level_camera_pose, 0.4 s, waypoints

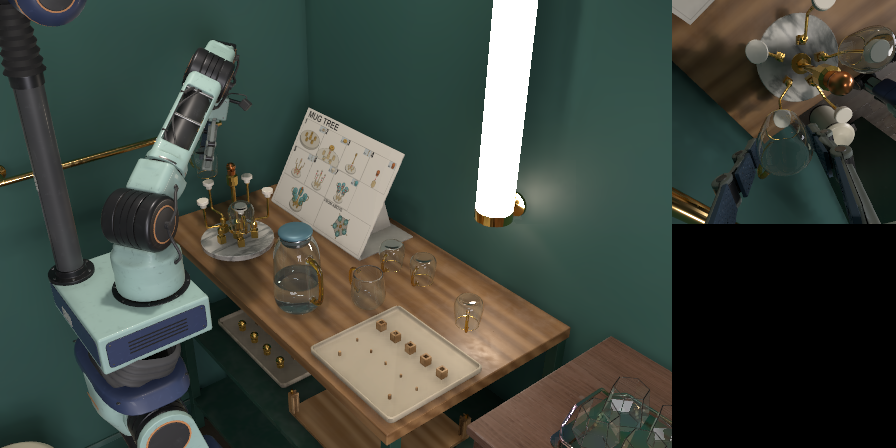R -362 862 1832, -23 97 -10, 26 -4 -96, 65. Base. Camera 1894, -1 51 86, 100 2 0
R410716708477597490526496404065 B500500500

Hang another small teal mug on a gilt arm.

R410722708477597491525497403058
